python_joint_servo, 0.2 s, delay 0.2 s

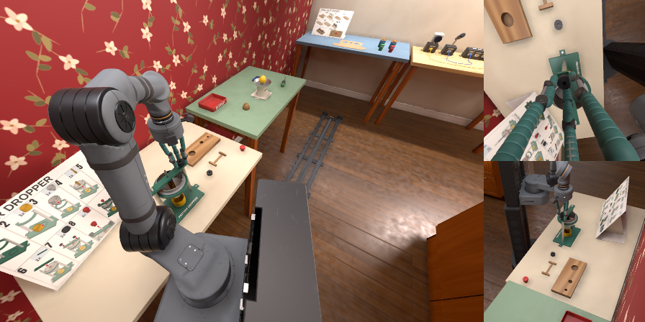R joints 22 58 7 107 -22 77 163, 260 -351 221, -1 0 -100, -100 -10 1, 29. Torso joints 683. Base. Camera -49 90 756, 9 -66 -74, -99 -14 0
arm.servo_j([0.376, 1.009, 0.123, 1.873, -0.387, 1.351, 2.850])
arm.gripper.move(0.029)
torso.move(0.683)
base.move(0.000, 0.000, 0.000)

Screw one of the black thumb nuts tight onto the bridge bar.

arm.servo_j([0.380, 1.009, 0.120, 1.878, -0.385, 1.349, 2.829])
arm.gripper.move(0.039)
